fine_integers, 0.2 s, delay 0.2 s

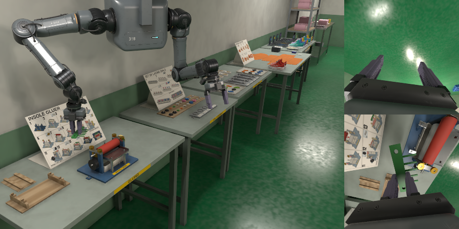R 204 -427 226, 0 0 -100, 52 85 0, 23. L 417 279 331, 34 8 -94, 2 100 9, 94. Base. Camera 1657 -688 908, -81 45 -38, 48 88 2
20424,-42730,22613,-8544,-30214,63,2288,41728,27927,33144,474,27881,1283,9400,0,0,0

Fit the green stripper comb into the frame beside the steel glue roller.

18525,-35421,20935,-14094,-28054,57,962,41715,27933,33133,477,27883,1282,9400,-7,0,-2
